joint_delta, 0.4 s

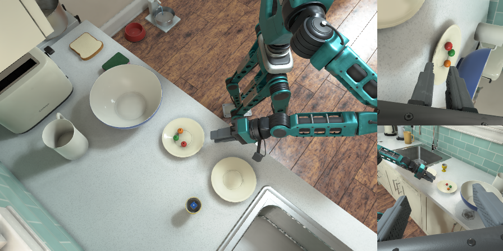R joints 58 39 -9 121 -63 80 -26, 342 -99 394, 3 96 -28, 96 4 26, 94. L joints 100 131 -129 136 -138 14 110, 322 412 57, 86 -8 -50, 49 -9 87, 22. Torso joints 243. Camera 444 724 905, -4 -39 -92, -100 8 0

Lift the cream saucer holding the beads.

L515511474503499485499500
